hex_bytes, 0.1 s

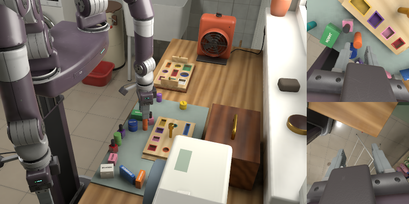R -268 661 486, 0 100 0, 30 0 -95, 60. L -27 771 966, -1 100 0, 23 0 -97, 35. Base. Camera 1722, 1 60 80, 100 -1 0

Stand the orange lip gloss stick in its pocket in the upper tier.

8008008008008008005C980D8058408068017E4A13800800800
